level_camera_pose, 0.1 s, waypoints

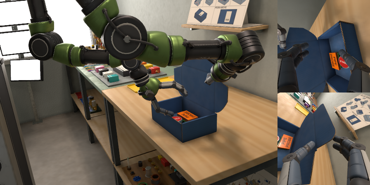R 255 249 918, 6 21 98, 60 -79 14, 47, tips 0 -33 146, 12 32 147, -12 32 147. L 112 372 915, 84 53 -11, -53 85 7, 80, tips 0 50 145, 12 -48 147, -12 -48 147. Base. Camera 1301, -3 33 94, 100 9 0
R564562479506521598560421514047t500500500i500500500m500500500 L528593479584553489447585507080t500500500i500500500m500500500 B500500500

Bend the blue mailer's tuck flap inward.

R561563484505513599548413509047 L528594479584553489447585508080t500500501
